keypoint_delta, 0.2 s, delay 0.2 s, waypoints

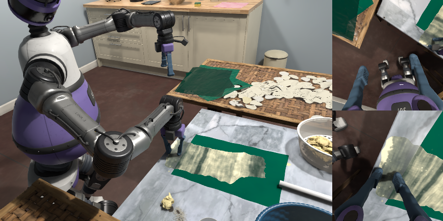R -11 670 782, 0 100 0, 95 0 -31, 26. L -23 434 1062, 0 100 0, 26 0 -97, 100. Camera 687, -3 52 85, 100 6 0

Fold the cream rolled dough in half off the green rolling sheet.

R502506498510500497490500503 L500500500
